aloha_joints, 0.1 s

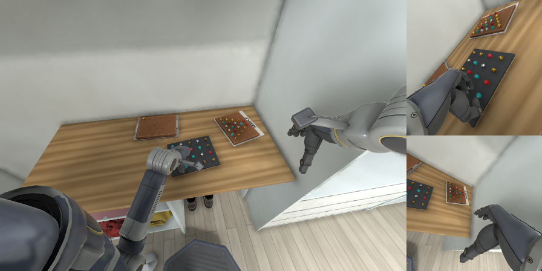R joints 58 94 -56 127 80 -100 64, 390 -181 297, 0 0 -100, 100 2 0, 96, tips 15 -12 123, 21 106 124, 4 106 125, -13 107 122, -28 104 102. L joints 67 3 -76 117 -3 -81 9, 433 159 33, 0 0 -100, -100 2 0, 11, tips 17 -28 106, 17 -66 108, 7 -44 74, -10 -40 66, -22 -39 60. Torso joints 561. Base. Camera 109 15 620, 65 13 -75, 19 -98 0
[1.163, 0.054, -1.331, 2.048, -0.046, -1.417, 0.157, 0.12, 0.017, -0.028, 0.106, 0.017, -0.066, 0.108, 0.007, -0.044, 0.074, -0.010, -0.040, 0.066, -0.022, -0.039, 0.060, 1.008, 1.644, -0.971, 2.220, 1.389, -1.752, 1.121, 1.00, 0.015, -0.012, 0.123, 0.021, 0.106, 0.124, 0.004, 0.106, 0.125, -0.013, 0.107, 0.122, -0.028, 0.104, 0.102, 0.561, 0.000, 0.000, 0.000]

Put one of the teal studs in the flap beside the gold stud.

[1.205, -0.057, -1.304, 2.015, -0.093, -1.349, 0.051, 0.08, 0.017, -0.032, 0.106, 0.017, -0.062, 0.108, 0.006, -0.044, 0.073, -0.010, -0.040, 0.066, -0.021, -0.039, 0.059, 1.009, 1.643, -0.971, 2.221, 1.389, -1.752, 1.121, 1.00, 0.015, -0.012, 0.123, 0.021, 0.106, 0.124, 0.004, 0.106, 0.125, -0.013, 0.107, 0.122, -0.028, 0.104, 0.102, 0.561, 0.000, 0.000, 0.000]
